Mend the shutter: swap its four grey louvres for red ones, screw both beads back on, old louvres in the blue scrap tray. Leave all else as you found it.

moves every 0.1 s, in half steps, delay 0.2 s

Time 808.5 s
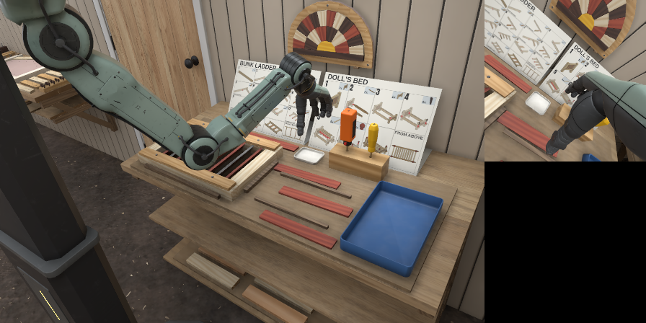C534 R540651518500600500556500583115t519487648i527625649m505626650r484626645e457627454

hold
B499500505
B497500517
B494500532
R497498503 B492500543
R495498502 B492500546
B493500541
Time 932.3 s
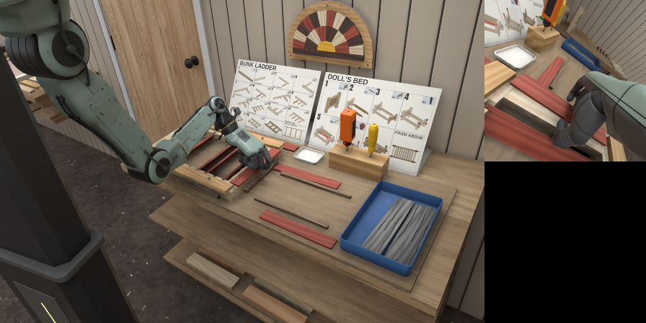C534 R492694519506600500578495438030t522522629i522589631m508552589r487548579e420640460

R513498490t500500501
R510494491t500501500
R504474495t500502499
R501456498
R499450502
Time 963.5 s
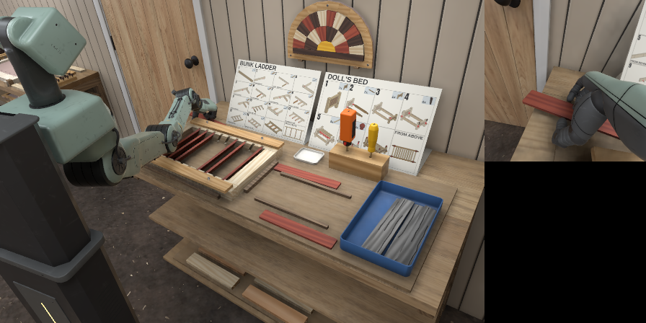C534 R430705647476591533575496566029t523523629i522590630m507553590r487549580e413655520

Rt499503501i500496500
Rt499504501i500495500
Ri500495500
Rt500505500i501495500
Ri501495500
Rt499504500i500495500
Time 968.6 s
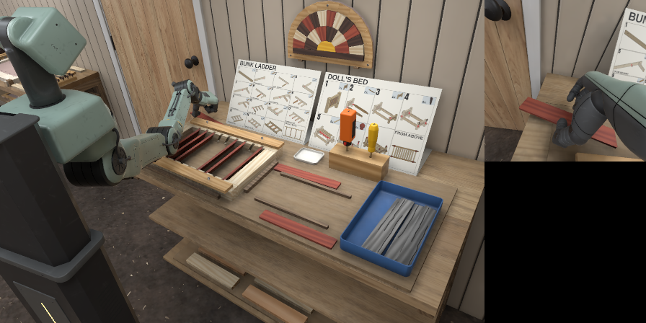C534 R434695645478591535578496562029t522523629i522589630m508553589r487549580e414656519

R497508501502502501500
R499508502
R500508500
hold
R500500500
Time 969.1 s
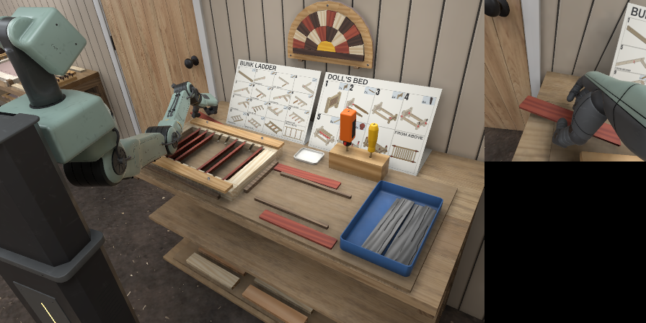C534 R433698646478591535579496561029t522523629i522589630m508553589r487549580e413656519

hold
hold
R500516500
R500534500
R500536500
R500524500
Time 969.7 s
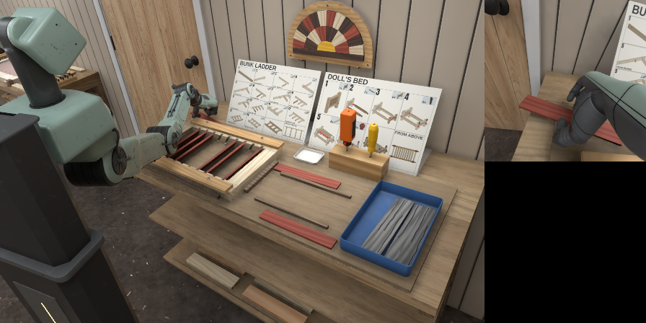C534 R433699646478591535579496561029t522523629i522589630m508553589r487549580e413656519

R500512500
hold
R500506500498502499500
hold
hold
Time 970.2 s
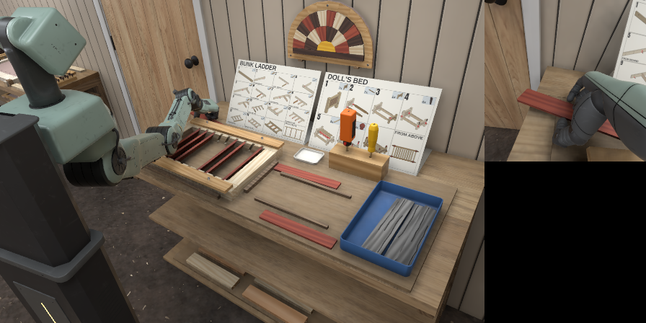C534 R433705646478591535579496561028t522523629i522589630m508553589r487549580e413656519

Rt499502500i500498500
R500504500t500505500i501495500
hold
Rt500505500i501495500
Ri500495500
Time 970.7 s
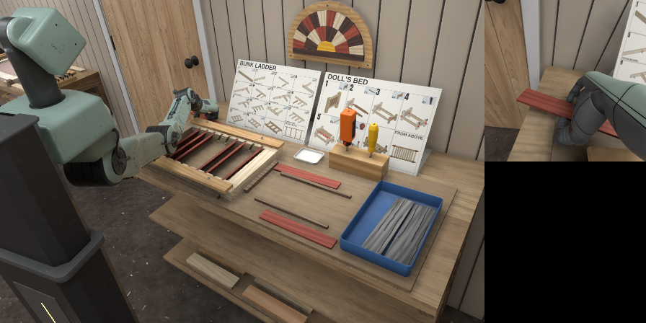C534 R433705646478591534580496560024t523526628i522586630m508553589r487549580e413656519

R500502500i500495500
Rt499500500i500498499r500500499
Rt500502499i501497498m500500497r500500497
Rm500500496r500500496
Rt500504499i501496499
Ri500495499m500500497r500501497
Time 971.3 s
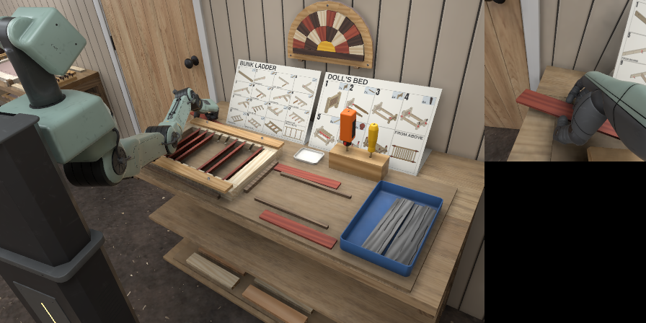C534 R433705646479591535580496560020t523528628i523582630m508553588r487549578e413656519

Rt499504499i500494499m500500497r500501497
Rm500500496r500501497
Rt500505498i501493498r500501497
Rt500506498m500500497
R500500500t500507498i501492497m500500497r500501498
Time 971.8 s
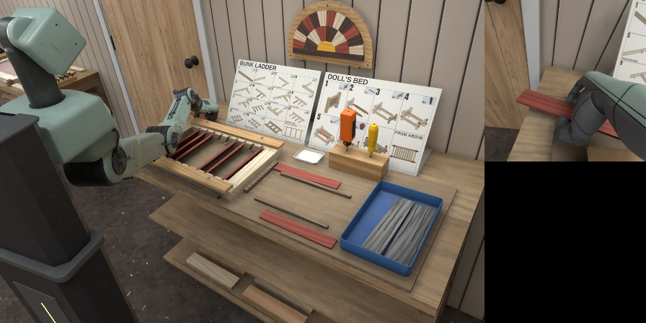C534 R433705646479591535580496560020t523529629i523582631m508553582r487550573e413656519

R500492500
R499480502m500501497r500501498
R499466502t500504498i501494498r500501497
R500462500i501495498
R500474500r500500499
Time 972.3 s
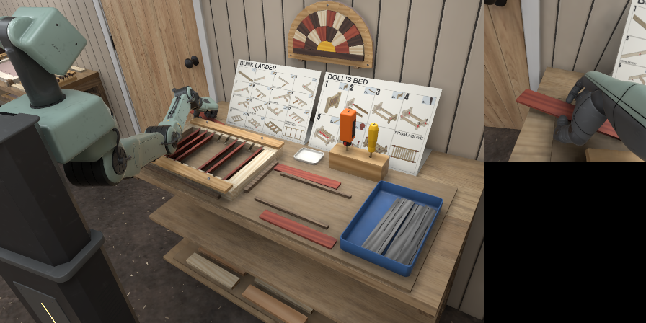C534 R433702646479591534580496560020t523529629i523582631m508553578r487551570e413656519

Rt500503498
hold
hold
hold
R500496500
R500488500e501490498
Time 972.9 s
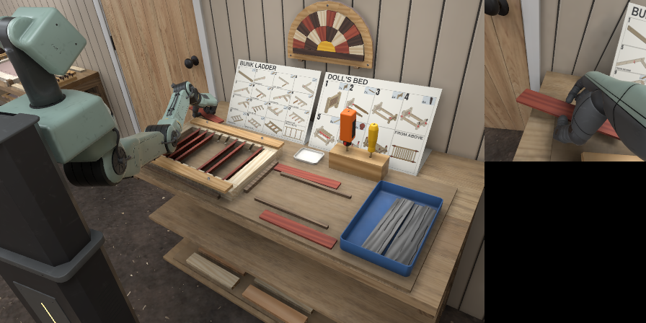C534 R433698646479591535580496560020t523529629i523582631m508554577r487552568e413655520

R500478500e501480498
R501470498e501470498
R501464498e501464498
R500456500e500462500
R500454500e500464500
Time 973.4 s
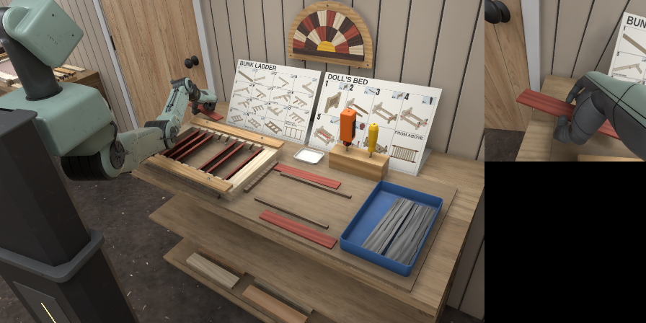C534 R433692646479591535580496560020t523529629i523582631m508554577r487552568e413651520

R500460500e500466500
R500464500e501466498
R500466500e501466498
R500468500e501466498
R500468500e501466498
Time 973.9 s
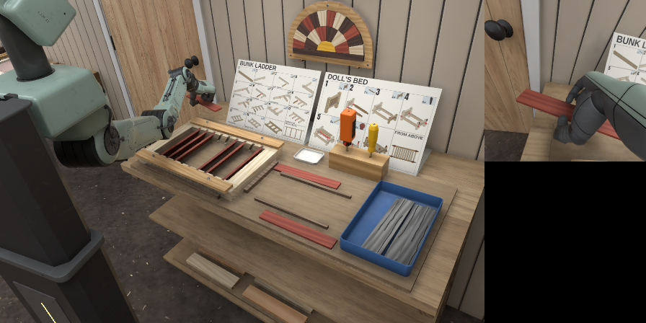C534 R433681646479591535580496560020t523529629i523582631m508554577r487552568e413641520

R500466500e501466498
R500464500e501466498
R501464498e501466498
R501464498e501464498
R500464500e500462500
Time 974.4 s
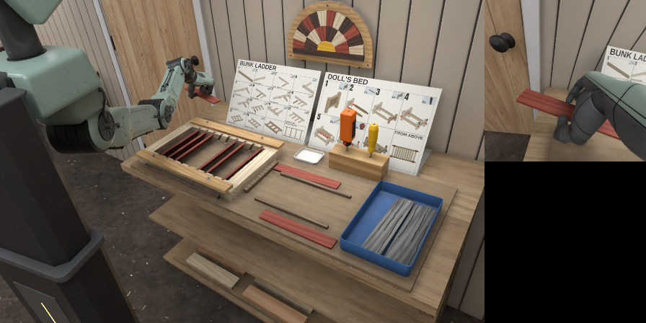C534 R433671646479591535580496560020t523529629i523582631m508554577r487552568e413631520

R500462500e500462500
R500462500e500462500
R500462500e500462500
R500462500e500464500
R500462500e500466500
